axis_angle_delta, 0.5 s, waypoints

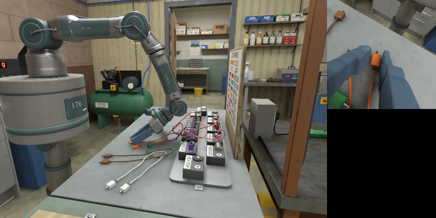R 412 29 880, -77 -27 -57, -32 95 0, 22. Base. Camera 735 -749 1237, -22 94 -25, 97 22 -2

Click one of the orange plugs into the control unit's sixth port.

position: 0.3 0.2 -0.2; rotation: -0.39 0.92 0.01 0.3; gripper: 0.0
base: 0.0 0.0 0.0
